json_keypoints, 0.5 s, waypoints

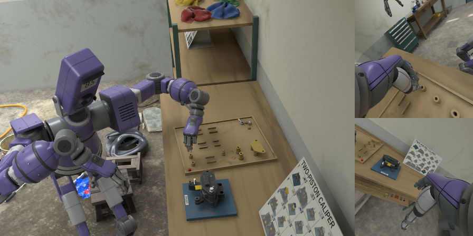R 481 -54 1089, 0 1 -100, 67 74 1, 96, tips 15 -12 123, 21 106 124, 4 106 125, -13 107 122. L 270 419 902, 4 -6 -100, -58 81 -7, 6, tips 15 -35 124, 24 -54 125, 6 -58 126, -10 -42 57. Base. Camera 1479 -371 2014, -71 43 -55, 56 83 -7
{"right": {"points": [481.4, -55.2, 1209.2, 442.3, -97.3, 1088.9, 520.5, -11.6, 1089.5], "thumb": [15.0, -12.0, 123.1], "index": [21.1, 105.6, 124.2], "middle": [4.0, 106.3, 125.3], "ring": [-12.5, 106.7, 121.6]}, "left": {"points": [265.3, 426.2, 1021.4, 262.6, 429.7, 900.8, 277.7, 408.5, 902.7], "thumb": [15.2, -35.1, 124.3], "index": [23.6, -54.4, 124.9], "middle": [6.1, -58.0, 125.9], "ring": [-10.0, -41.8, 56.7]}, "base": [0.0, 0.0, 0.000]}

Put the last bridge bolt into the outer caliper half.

{"left": {"points": [276.3, 421.3, 1052.9, 275.4, 422.2, 932.5, 289.1, 407.7, 933.9], "thumb": [14.7, -44.9, 121.4], "index": [22.8, -50.3, 123.9], "middle": [5.8, -51.2, 123.1], "ring": [-10.0, -42.6, 55.9]}, "base": [0.0, -0.1, 0.000]}
